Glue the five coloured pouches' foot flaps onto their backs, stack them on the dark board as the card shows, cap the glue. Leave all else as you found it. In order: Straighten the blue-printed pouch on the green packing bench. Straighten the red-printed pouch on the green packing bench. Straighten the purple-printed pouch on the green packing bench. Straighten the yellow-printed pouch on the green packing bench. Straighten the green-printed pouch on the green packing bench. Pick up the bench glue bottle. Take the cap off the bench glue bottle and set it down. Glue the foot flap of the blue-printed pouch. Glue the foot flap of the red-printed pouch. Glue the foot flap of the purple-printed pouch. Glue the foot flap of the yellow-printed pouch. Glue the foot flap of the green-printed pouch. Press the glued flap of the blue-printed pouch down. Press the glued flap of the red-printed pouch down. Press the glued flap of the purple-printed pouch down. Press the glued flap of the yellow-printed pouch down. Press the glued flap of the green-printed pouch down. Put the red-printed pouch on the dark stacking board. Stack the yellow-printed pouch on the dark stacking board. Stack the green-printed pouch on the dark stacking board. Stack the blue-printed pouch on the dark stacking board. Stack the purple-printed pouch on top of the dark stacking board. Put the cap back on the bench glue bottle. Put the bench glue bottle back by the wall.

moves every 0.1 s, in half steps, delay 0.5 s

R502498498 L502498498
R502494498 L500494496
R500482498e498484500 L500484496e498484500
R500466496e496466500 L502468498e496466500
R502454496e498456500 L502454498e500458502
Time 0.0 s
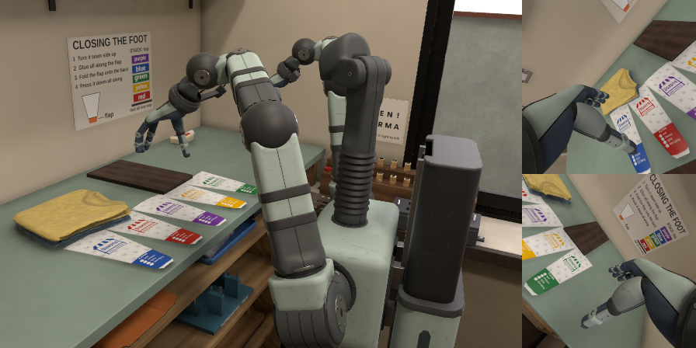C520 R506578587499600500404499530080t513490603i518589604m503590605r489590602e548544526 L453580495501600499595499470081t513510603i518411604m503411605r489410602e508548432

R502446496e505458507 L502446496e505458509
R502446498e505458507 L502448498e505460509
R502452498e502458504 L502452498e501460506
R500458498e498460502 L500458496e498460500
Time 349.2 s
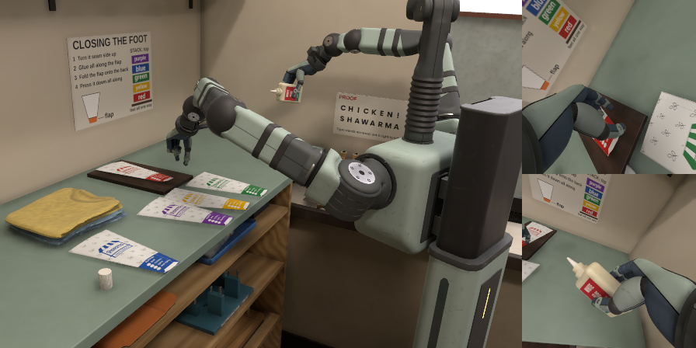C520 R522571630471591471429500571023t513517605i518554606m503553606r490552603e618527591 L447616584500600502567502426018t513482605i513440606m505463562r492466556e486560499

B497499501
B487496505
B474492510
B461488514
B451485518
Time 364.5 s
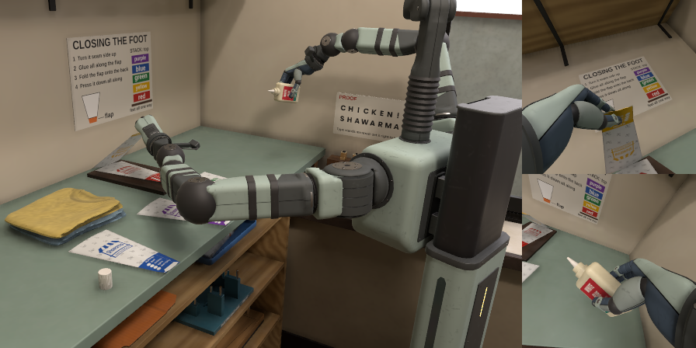C520 R520571631471591471429500571023t512518605i518554606m503553606r489553602e617527592 L426594577466539586549585481000t512468606i514456606m505463559r492466553e477594465

L521550494493500485500
L515542493495500486500
L508524497497500492500t501495498i501503499m500500501
Lt500500499i500498500m500500502r500500502
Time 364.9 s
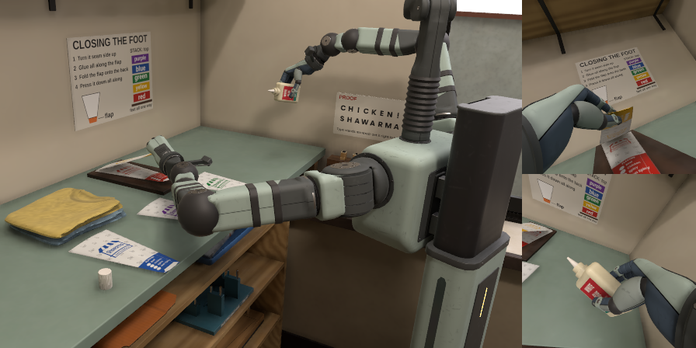C520 R520571631471591471429500571023t512518605i518554606m503553606r489553602e617527592 L434608574470546584558579478000t512468606i514456606m505463559r492466553e478598460

Lt500503499i499494500m500500503r500500503
Li499491500
Lt500502499i498490500
Li499495498
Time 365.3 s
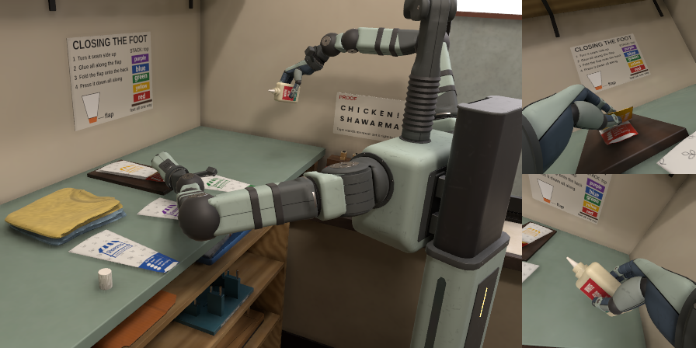C520 R520571631471591471429500571023t512518605i518554606m504553606r490553603e617526592 L437619572475552582566571475000t512468606i514456606m505463559r492466553e479600459

Li500499500
Li500501500
Lt500497499i500502499r500500499
Lt500496499i500502499m500500498r500500498
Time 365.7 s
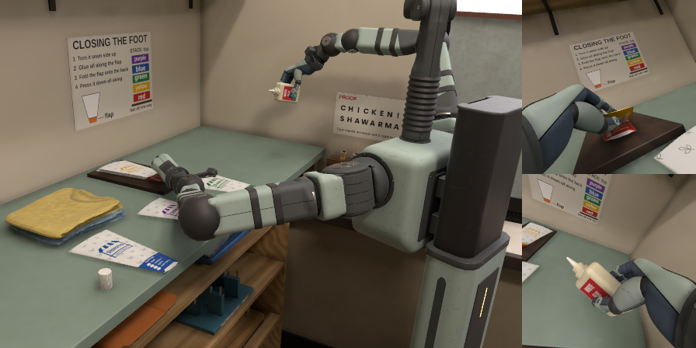C520 R520571631471591471429500571023t512518605i518554606m504553606r490553603e617526592 L437619573475552582566571474001t512471605i513452606m505464562r492466555e479600459

Rt502515497
Lm500500498r500500498
Lm500500498
L502500500497502492500m500500499
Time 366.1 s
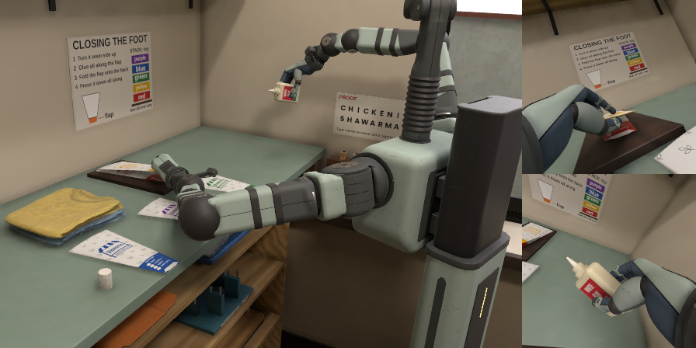C520 R520571631471591471429500571023t512518605i518554606m504553606r490553603e617526592 L437619573475552582566571474003t512472604i513449605m505463562r492466555e479600459

L502500500492504477500t500502500i500499500m500500501r500500501
L500498500489504469500t500506501i499496501m500500502r500500502
L500498500487502469500t500504501i500498501r500500503
L498500498485502466500t500506501i499495501m500500501r500500502
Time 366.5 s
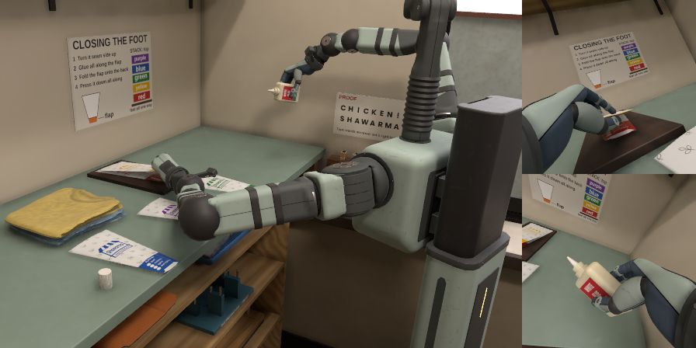C520 R520571631471591471429500571023t513518605i518554606m504553606r490553603e617526592 L437619573475552582566571474000t513469604i513450605m505463560r492466553e479600459

L500502498485502466500t500502500i500498500m500500501
L500502500487502467500t500503500i499497500
L502504500487502469500i500498500
L502504500485502468500t500503500
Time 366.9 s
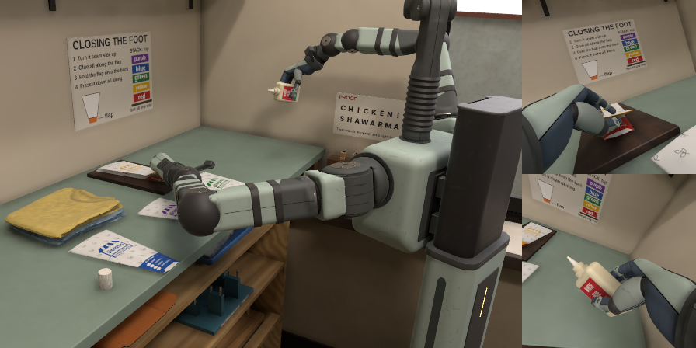C520 R520571631471591471429500571023t513518605i518554606m504553606r490553603e617526592 L437620573487561578576557469004t512472604i513448605m505463561r492466554e478597458

L502504498485500466500i500498500
L502504498485500466500t500503500i500498500
L502504498485500468500i500497500e495488536
L504502498488500477500t501502500
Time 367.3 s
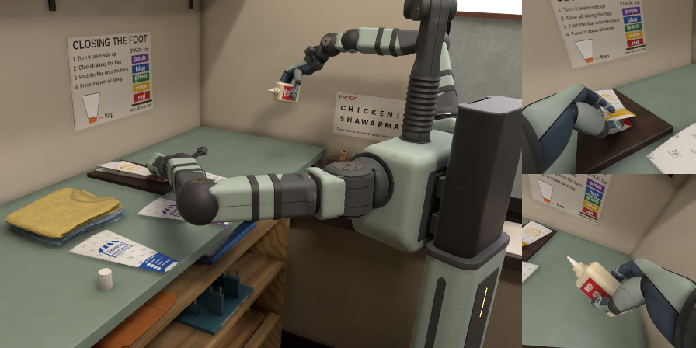C520 R520571631471591471429500571023t513518605i518554606m504553606r490553603e617526592 L438621573504569572587533463009t512475604i513446606m505463562r492466556e478592460

L508500499495500489500i500498500
L508498497t501502500i500498500
L508498497t500502500i500498500
L506498497t500503500i500498500
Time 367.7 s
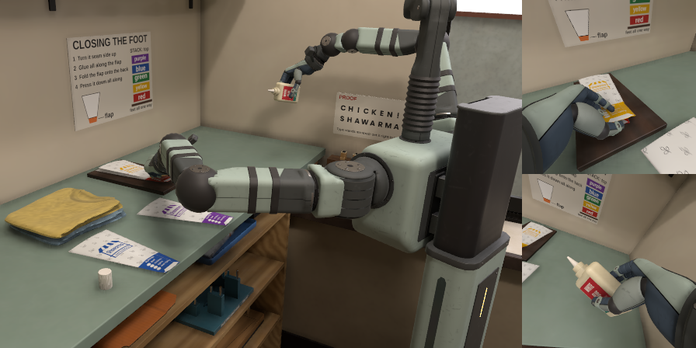C520 R520571631471591471429500571023t513518605i518554606m504553606r490553603e617526592 L438623572523574564592506460013t512478604i513443606m505463562r492466556e476588465

L506498497t500506500i500495500
Lt500508500i500492500
L504498498t500509500i500491500
hold
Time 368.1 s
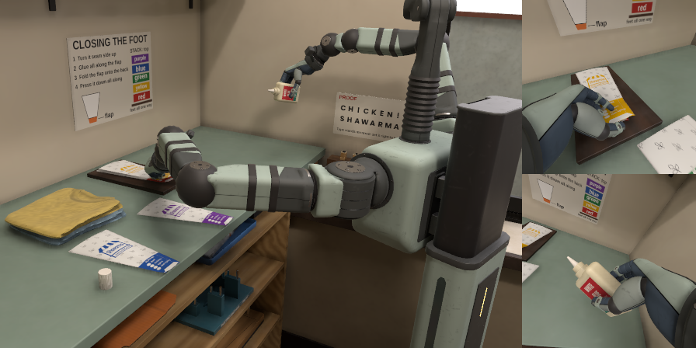C520 R520571631471591471429500571023t513518605i518554606m504553606r490553603e617527592 L439623572528574561592498460016t513480604i513441606m505463562r492466556e476587468

Lt500499500i500501500
L504490498500500502500t500501500i500500499
L504476498502500502500
L502450498502500502500t500505500i500495500
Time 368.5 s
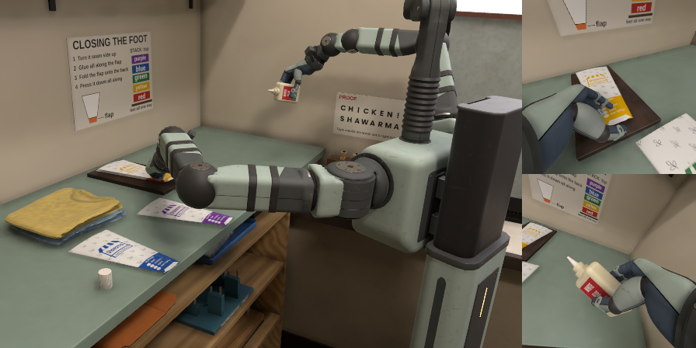C520 R520571631471591471429500571023t513518605i518554606m504553606r490553603e617527592 L440623571528574561592498460026t513487604i513434606m505463562r492466556e476587467

L498424498t500507500i500492500
L498432498t500508500i500492500
L500466500
hold
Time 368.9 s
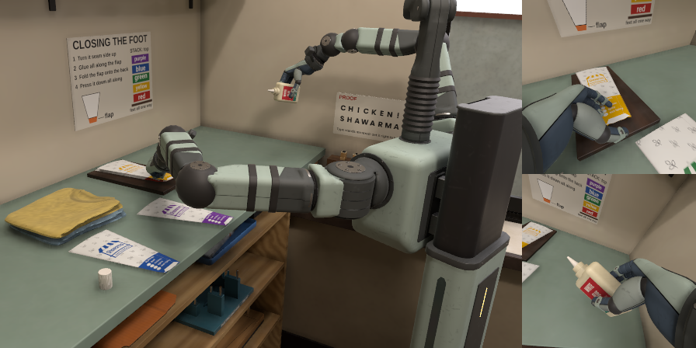C520 R520571631471591471429500571023t513518605i518554606m504553606r490553603e617527592 L440622571527574561592499460030t513490604i513432605m505463562r492466556e476587467

hold
hold
L504498498
L506500505495504506500t500497500i500503500
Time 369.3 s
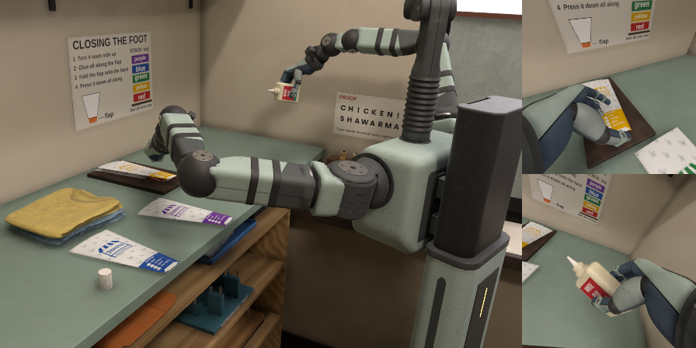C520 R521571631471591471429500571023t513518605i518554606m504553606r490553603e617527592 L440610571527574562592500460042t513497605i513423605m505463562r492466556e477581468

L507502515485512513500i500504500m500500499r500500499
L508504525476516518500t500499500i500502500m500501500r500501500
L509506529474518520500t500497500i500504500r500501500e501482558
Rt500515496 L512506527474520522500t500496500i500506500m500500501r500500501
L512506527474520522500t500496500r500499500
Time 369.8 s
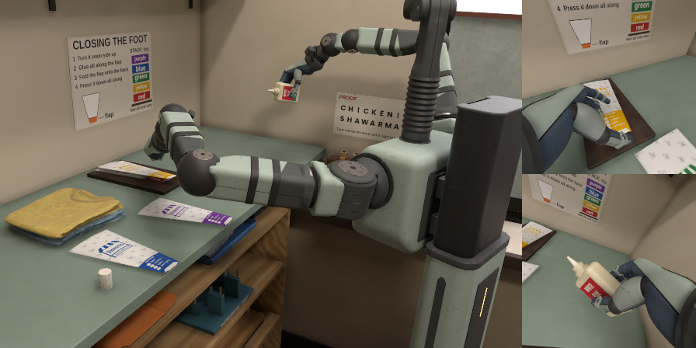C520 R520571631471591471429500571023t513518605i518554606m504553606r490553603e617527592 L439610571527574562592500460044t513499604i513422605m505463562r492466556e477581468

L512504527474518520500t500496500i500506500
L512506525474518520500t500496500
L512506527474520522500t500494500i500505500
L512506527474520522500t500496500i500505500
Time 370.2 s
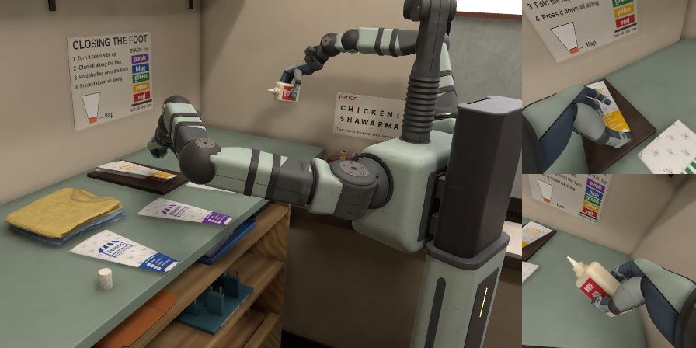C520 R520571631471591471429500571023t513518605i518554606m504553606r490553603e617527592 L440611575524585547587503450040t513497604i513426605m505464562r492467555e476577477

L512508527474518520500t500494500i500505500
L512508525476518520500i500504500
L510506521480516516500t500496500i500504500
L505502509489508509500t500496500
